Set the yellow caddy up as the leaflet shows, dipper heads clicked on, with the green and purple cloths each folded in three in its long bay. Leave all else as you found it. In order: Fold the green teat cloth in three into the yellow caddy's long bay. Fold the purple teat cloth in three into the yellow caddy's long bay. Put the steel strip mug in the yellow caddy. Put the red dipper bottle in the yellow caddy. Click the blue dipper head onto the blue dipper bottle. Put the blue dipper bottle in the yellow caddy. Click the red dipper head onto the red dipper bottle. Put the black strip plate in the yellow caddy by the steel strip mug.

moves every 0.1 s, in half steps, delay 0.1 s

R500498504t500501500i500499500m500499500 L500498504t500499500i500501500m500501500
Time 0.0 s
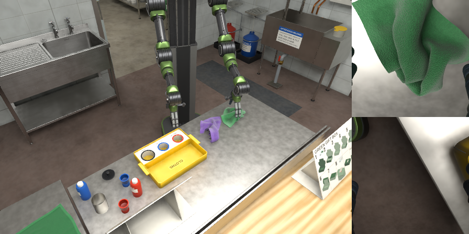C541 R488786572500600500521500402126t500425646i512574647m488574647e474700635 L596786595500600500479500598126t500575645i512426647m488426647e583700657

R506498500498490496500t500509500i500491500m500491500 L498496498498510502500t500491500i500509500m500509500
R516496495495476492500t500512500i500488500m500488500 L499492490498524506500t500488500i500512500m500512500
R533494488491450485500t500511499i500489499m500489499 L497484480495546512500t500489500i500511500m500511500
R547494485487426479500t500510499i500490499m500490499 L496478472495568518500t500489500i500511500m500511500
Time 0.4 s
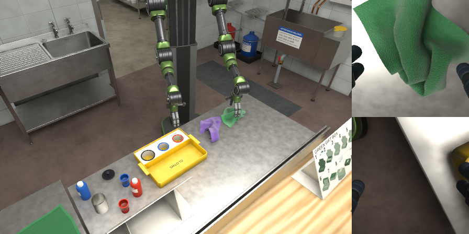C541 R489786571503600498529498404111t500435646i512563647m488563647e475700635 L595786593498600499488500599112t500565646i512436647m488436647e582699657

R559490486488404475500t500511500i500489500m500489500 L492472475495586522500t500489500i500511500m500511500
R565490492488394475500t500512500i500488500m500488500 L487470483496596524500t500489500i500511500m500511500
R566488500489388477500t500512500i500488500m500488500 L482470497497598522500t500489500i500511500m500511500
R565486510489386479500t500512500i500488500m500488500 L477474509497596518500t500489500i500511500m500511500
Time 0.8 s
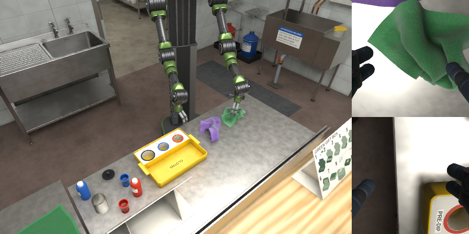C541 R500785568519598497573484434084t500449645i512550647m488550647e478702638 L594782589485599501536505593085t500552646i512449647m488449647e582695652

R565484514489384483500t500512500i500488500m500488500 L474478524493592514500t500489500i500511500m500511500
R563484520487384485500t500512500i500488500m500488500 L469482540487590509500t500489500i500511500m500511500
R563482520483384487500t500512500i500488500m500488500 L466486556482588505500t500489500i500512500m500512500
R559482524479386491500t500501500i500499500m500499500 L466488568476588502500t500488500i500512500m500512500
